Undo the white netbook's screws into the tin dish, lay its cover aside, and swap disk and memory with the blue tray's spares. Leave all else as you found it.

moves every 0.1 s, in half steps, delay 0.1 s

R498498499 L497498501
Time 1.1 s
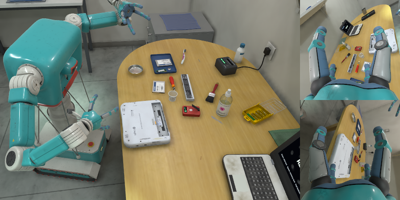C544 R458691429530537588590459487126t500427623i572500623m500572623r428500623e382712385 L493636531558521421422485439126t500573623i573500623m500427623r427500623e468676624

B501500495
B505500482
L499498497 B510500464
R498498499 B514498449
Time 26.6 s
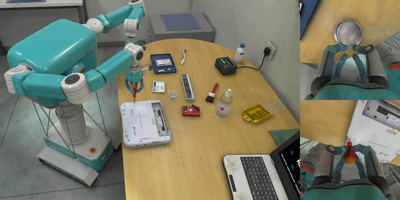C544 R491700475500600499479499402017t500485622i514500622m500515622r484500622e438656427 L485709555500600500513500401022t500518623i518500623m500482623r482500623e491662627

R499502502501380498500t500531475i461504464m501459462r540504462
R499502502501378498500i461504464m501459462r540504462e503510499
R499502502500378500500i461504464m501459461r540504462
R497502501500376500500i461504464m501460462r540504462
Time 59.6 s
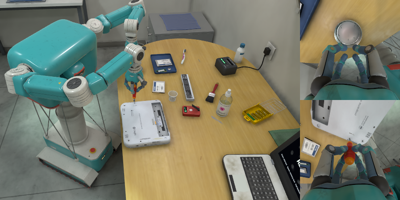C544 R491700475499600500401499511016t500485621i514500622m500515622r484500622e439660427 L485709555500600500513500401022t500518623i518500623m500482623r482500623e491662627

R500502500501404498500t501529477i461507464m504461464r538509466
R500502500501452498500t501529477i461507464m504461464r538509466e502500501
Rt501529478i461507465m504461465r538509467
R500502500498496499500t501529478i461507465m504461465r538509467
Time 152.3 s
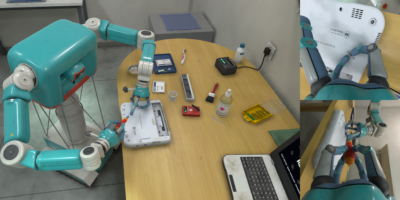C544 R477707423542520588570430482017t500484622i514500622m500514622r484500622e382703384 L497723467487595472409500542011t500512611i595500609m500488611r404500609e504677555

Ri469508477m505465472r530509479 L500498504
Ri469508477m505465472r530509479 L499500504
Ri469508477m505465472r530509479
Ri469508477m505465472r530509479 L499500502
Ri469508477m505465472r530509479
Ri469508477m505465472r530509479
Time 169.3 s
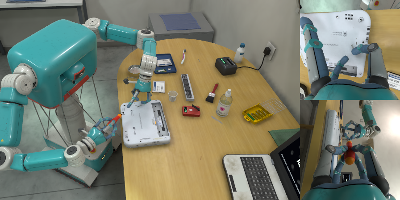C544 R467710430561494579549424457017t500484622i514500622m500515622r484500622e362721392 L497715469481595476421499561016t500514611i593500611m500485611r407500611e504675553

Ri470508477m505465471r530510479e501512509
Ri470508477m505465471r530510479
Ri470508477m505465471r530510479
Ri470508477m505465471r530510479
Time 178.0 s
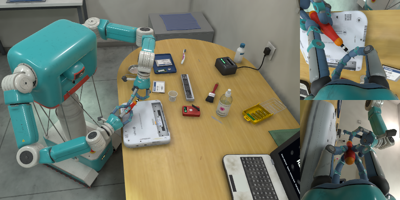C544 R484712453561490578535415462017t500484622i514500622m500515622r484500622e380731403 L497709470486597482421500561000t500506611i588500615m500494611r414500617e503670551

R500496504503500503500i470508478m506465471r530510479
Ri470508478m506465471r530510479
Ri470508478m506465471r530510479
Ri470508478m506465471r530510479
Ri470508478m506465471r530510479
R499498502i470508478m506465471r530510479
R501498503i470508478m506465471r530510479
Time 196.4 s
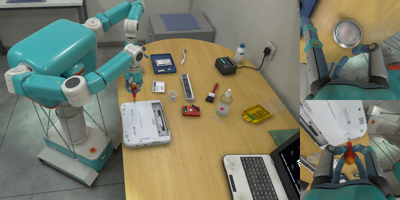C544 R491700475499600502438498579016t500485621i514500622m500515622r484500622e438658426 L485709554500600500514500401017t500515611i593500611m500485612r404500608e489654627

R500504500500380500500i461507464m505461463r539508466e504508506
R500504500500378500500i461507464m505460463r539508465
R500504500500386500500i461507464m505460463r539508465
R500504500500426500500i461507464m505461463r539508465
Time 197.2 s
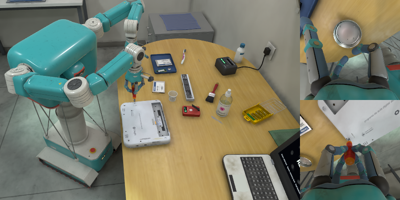C544 R491700475498600500404498472016t500485621i514500622m500515622r484500622e439661427 L485709554500600500514500401017t500515611i593500611m500485612r404500608e489654627

R499500502i461507465m505460463r539508466
R500494500500506500500i461507464m505461463r539508465e498494499
R497494501500546500500i461507464m505460462r539508465e497492497
R496494500500592500500i461507464m505460462r539508465
R497494503500612500500t500525483i466508473m505465471r534510474
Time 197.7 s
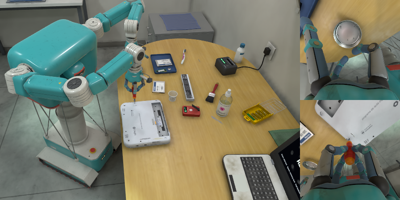C544 R491700475498600500400498495016t500485621i514500622m500515622r484500622e439660427 L485709554500600500514500401017t500515611i593500611m500485612r404500608e489654627

R497496503499618502500i467508473m506466472r533509475e497492497
R497496503499618502500t500527480i464508469m505461464r536509470
R499496502499618502500t500530477i461507464m504458455r539508465
R499498502500618500500i461507464m504458458r539508466e497488497
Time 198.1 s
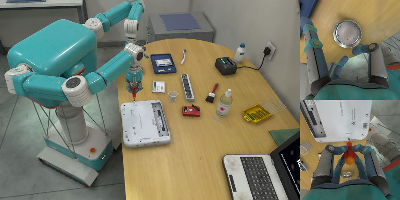C544 R490699475499600502431498573016t500484622i514500622m500514622r484500622e438658426 L485709554500600500514500401017t500515611i593500611m500485612r404500608e489654627

R499498502500618500500i461507464m505461463r539508466
R499496502500620500500i461507464m505462465r539508466
R499498502499618502500i461507464m505461463r539508466
R501496503499618502500i461507464m504460461r539508466e497486501 Le500502500
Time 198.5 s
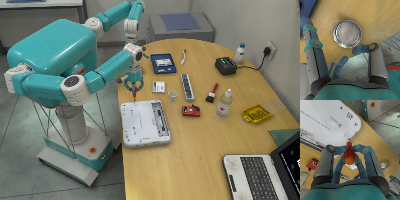C544 R491700475501600502512498599016t500485621i514500622m500515622r484500622e438656426 L485709554500600500514500401017t500515611i593500611m500485612r404500608e489654627

R501496503500618500500i461507464m504460461r539508466
R499496502500618500500i461507464m505460462r539508466
R500498500499618502500i461507464m505460463r539508466
R502498501499618502500i461507464m505460463r539508466e498486506
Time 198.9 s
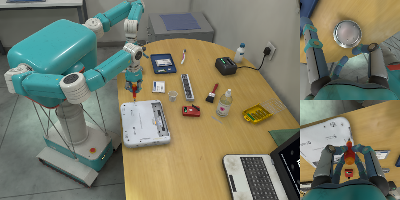C544 R491700475502600501583498555016t500485621i514500622m500514622r484500622e437654426 L485709554500600500514500401017t500515611i593500611m500485612r404500608e489654627

R500496500500618500500i461507464m505460462r539508466
R500496500500618500500i461507464m505460462r539508466
R500498500499620502500i461507464m505460462r539508466e496486505
R500498500499618502500i461507464m505460462r539508466
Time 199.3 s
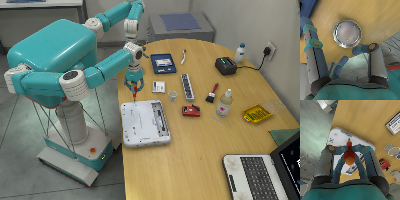C544 R492700475502600499596498471016t500485621i514500622m500514622r484500622e437651427 L485709554500600500514500401017t500515611i593500611m500485612r404500608e489654627

R498496499500616500500i461507464m505460462r539508466
R499496497500618500500i461507464m505460462r539508466e496482505
R499498497500618500500i461507464m505460462r539508465
R498496499499618502500i461507464m505460462r539508465
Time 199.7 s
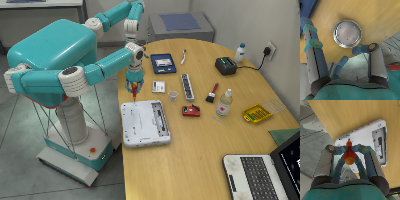C544 R492699474501600498539498408016t500485621i514500622m500514622r484500622e436648429 L485709554500600500514500401017t500515611i593500611m500485612r404500608e489654627

R496496499499610502500i461507464m505460462r539508466
R496498500500568500500i461507464m505460462r539508466
R497498501500524500500i461507464m505460462r539508465
Rt500527480i463508468m505462466r537509469
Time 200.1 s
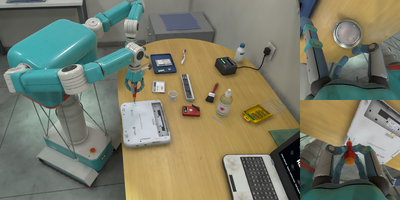C544 R492700474499600498478498403016t500485621i514500622m500514622r484500622e436646429 L485709554500600500514500401017t500515611i593500611m500485612r404500608e489654627

Rt500523485i469509477m506468475r531510478
Ri470508478m506468475r529510480
R497498501i470508478m506464471r530510480
R498500499i470508478m505464470r530510480
R500504500i470508478m505464470r530510480
R500506500498492499500i470508478m505464470r530510480
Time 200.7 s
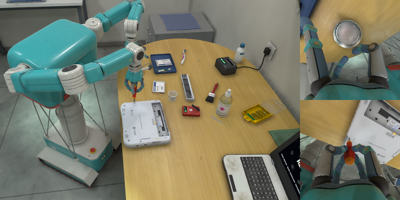C544 R492700474499600498477498403017t500484622i514500622m500514622r484500622e436646429 L485709554500600500514500401017t500515611i593500611m500485612r404500608e489654627

R499508502498452499500t500524484i468508476m505463468r532509478e499506497
R499506502501408498500t500527481i465507471m505460462r535509473e502512494
R499506502500388500500t500529478i462507466m504459458r538508468
R499506502500382500500t500530477i461506464m504459459r539507466
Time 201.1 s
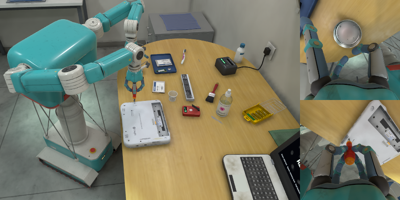C544 R492700475500600498511498401017t500484622i514500622m500514622r484500622e436647429 L485709554500600500514500401017t500515611i593500611m500485612r404500608e489654627

R499504504500380500500t500528480i464507469m505462467r536508471e501518492
R497504501500380500500t500530476i461506464m505461464r539507466
R497504501500380500500i461506464m504460461r539507466e502514494
R497504501501380498500i461506464m504459461r539508466
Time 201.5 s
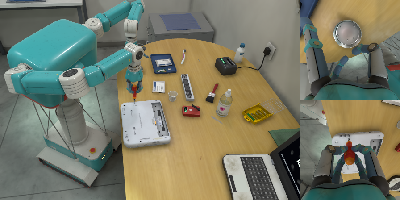C544 R492700475502600498583498444016t500484622i514500622m500515622r484500622e437650428 L485709554500600500514500401017t500515611i593500611m500485612r404500608e489654627

R497504501501380498500t500530477i461507464m505460463r539508466
R497504501500380500500i461507464m505461464r539508466e501512496
R497504501500380500500i461507464m505461463r539508466
R496504500500382500500i461507464m505460462r539508466
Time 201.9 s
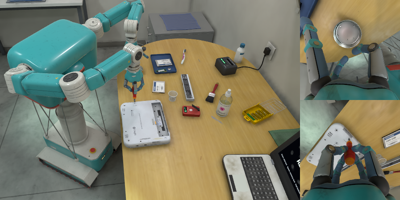C544 R491700475502600501596497528016t500485621i514500622m500515622r484500622e437653426 L485709554500600500514500401017t500515611i593500611m500485612r404500608e489654627

R496504499500382500500i461507464m505460462r539508466
R497504501501380498500i461507464m505460463r539508466
R498504499501380498500i461507464m505461463r539508466e503510499
R496504499500380500500i461507464m505460463r539508466
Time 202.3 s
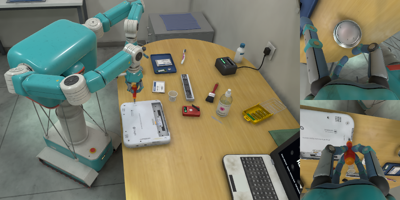C544 R491700476501600502541497591016t500485621i514500622m500515622r484500622e437656426 L485709554500600500514500401017t500515611i593500611m500485612r404500608e489654627

R496504499498380499500i461507464m505460463r539508466
R498504499501380498500i461507464m505460462r539508466
R499504497501380498500i461507464m505460463r539508466e504512501
R499504497500380500500i461507464m505460463r539508466
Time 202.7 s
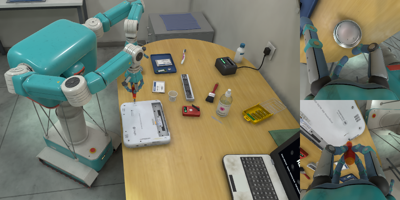C544 R491700475499600502457498590016t500485621i514500622m500515622r484500622e438658426 L485709554500600500514500401017t500515611i593500611m500485612r404500608e489654627

R498504499500380500500i461507464m505460463r539508466
R500504500501380498500i461507464m505460463r539508466e503504503
R501504498501380498500i461507464m505460462r539508465
R501504498500388500500i461507464m505460462r539508465
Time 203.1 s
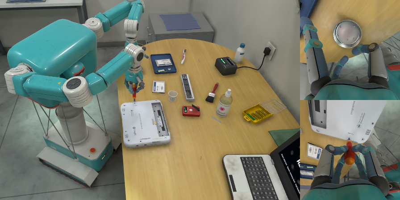C544 R491700475498600501403498525016t500485621i514500622m500515622r484500622e438659427 L485709554500600500514500401017t500515611i593500611m500485612r404500608e489654627

R500504500500428500500i461507464m505460463r539508466
R500504500500472500500i461507464m505461463r539508466
Rt500529477i461507464m505460463r539508466
Ri461507464m505460462r539508465
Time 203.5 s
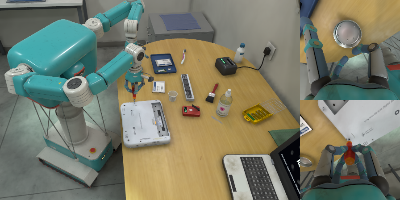C544 R491700475498600500404498472016t500485621i514500622m500515622r484500622e439660427 L485709554500600500514500401017t500515611i593500611m500485612r404500608e489654627

R497504501i461507464m505460462r539508466
Ri461507465m505460463r539508466
Ri461507464m505461463r539508466
Ri461507464m505461463r539508466
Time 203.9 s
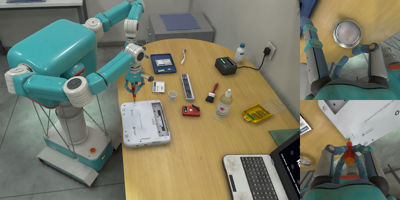C544 R491700475498600500404498471016t500485621i514500622m500515622r484500622e439660427 L485709554500600500514500401017t500515611i593500611m500485612r404500608e489654627

R498502499i461507464m505460463r539508466
R498498499t500529478i461507465m505460463r539508466
R499494502500514500500i461507464m505460462r539508466
R497494501500558500500i461507464m504460462r539508466
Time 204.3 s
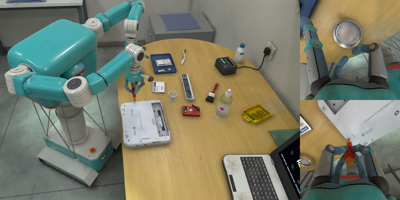C544 R491700474498600500404498471016t500485621i514500622m500515622r484500622e439660427 L485709554500600500514500401017t500515611i593500611m500485612r404500608e489654627

R497494501500598500500i462507465m505460463r539508467e499492497
R497496501499614502500t500524484i467509474m506466472r533510475
R497496503499616502500t500525482i466508472m505464470r534509474
R497496503499618502500t500528479i463507467m504460461r537508469e497490497
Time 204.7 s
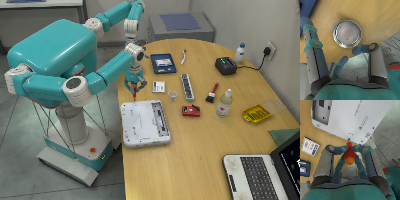C544 R491700475498600501405498531017t500484621i514500622m500515622r484500622e438659427 L485709554500600500514500401017t500515611i593500611m500485612r404500608e489654627

R497496503500618500500t500530477i461507464m504458455r539508466
R499496504500618500500i461507464m504459459r539508466
R499498502499618502500i461507464m505461463r539508466
R501498503499618502500i461507464m505461464r539508466e498486499
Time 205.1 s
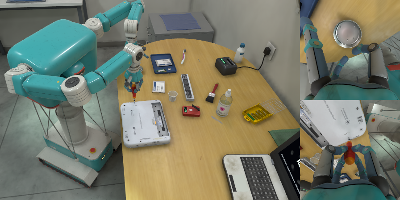C544 R491699475500600502462498593016t500484621i514500622m500514622r484500622e438657426 L485709554500600500514500401017t500515611i593500611m500485612r404500608e489654627

R501496503499618502500i461507464m505460462r539508466
R499496502499618502500i461507464m504460461r539508466
R500498500500618500500i461507464m504460461r539508466
R500496500500618500500i461507464m504460462r539508466e496482500
